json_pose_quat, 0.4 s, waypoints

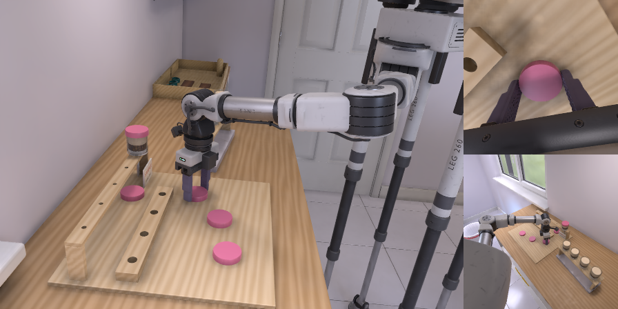R 743 -135 25, 0 0 -100, -91 -41 0, 57. Base. Camera 1143 601 515, -51 -75 -42, -84 53 7
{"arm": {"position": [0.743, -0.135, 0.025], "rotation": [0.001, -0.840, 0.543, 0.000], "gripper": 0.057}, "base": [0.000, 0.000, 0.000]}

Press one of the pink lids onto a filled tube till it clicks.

{"arm": {"position": [0.737, -0.142, 0.080], "rotation": [0.004, -0.837, 0.547, 0.003], "gripper": 0.045}}
